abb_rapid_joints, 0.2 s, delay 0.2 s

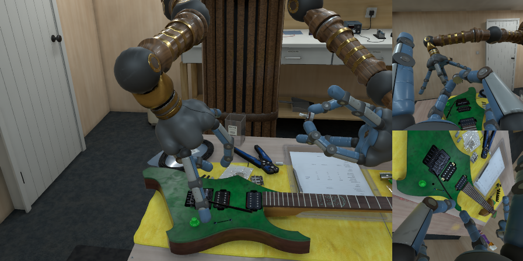R joints -22 94 104 31 100 108 88, 845 -4 1118, -31 44 -84, 12 90 42, 21, tips 0 -20 179, 146 0 158, 0 20 179, -144 0 160. L joints 39 60 -58 53 -29 93 -135, 799 202 1215, -12 -97 23, -73 24 64, 17, tips 0 18 178, 128 0 172, 0 -19 178, -128 0 172. Torso joints 384. Camera 1503 80 1532, -88 -17 -45, -17 99 -4
T_ROB_R: MoveAbsJ [-21.9,93.8,104.0,31.1,100.4,107.9,87.8], vmax, fine, tool0;
T_ROB_R: g_MoveTo 20.5;
T_ROB_R: Set_thumb [0.0,-20.3,179.2];
T_ROB_R: Set_index [145.6,0.0,157.7];
T_ROB_R: Set_middle [0.1,19.8,179.1];
T_ROB_R: Set_ring [-143.6,0.0,159.8];
T_ROB_L: MoveAbsJ [39.3,59.8,-57.5,53.1,-29.4,92.8,-134.6], vmax, fine, tool0;
T_ROB_L: g_MoveTo 16.9;
T_ROB_L: Set_thumb [0.0,18.0,177.9];
T_ROB_L: Set_index [127.7,0.0,171.9];
T_ROB_L: Set_middle [0.4,-18.5,177.9];
T_ROB_L: Set_ring [-127.8,0.0,171.8];
Set_torso [383.5];

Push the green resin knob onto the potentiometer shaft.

T_ROB_R: MoveAbsJ [-30.4,92.7,96.4,42.4,94.9,101.2,64.6], vmax, fine, tool0;
T_ROB_R: g_MoveTo 20.2;
T_ROB_R: Set_thumb [0.0,-19.6,178.9];
T_ROB_R: Set_index [145.2,0.0,158.6];
T_ROB_R: Set_middle [-0.3,19.2,178.9];
T_ROB_R: Set_ring [-146.4,0.0,157.4];
T_ROB_L: g_MoveTo 2.1;
T_ROB_L: Set_thumb [0.0,7.7,172.6];
T_ROB_L: Set_index [127.6,0.0,171.9];
T_ROB_L: Set_middle [0.4,-3.5,169.9];
T_ROB_L: Set_ring [-127.6,0.0,171.9];
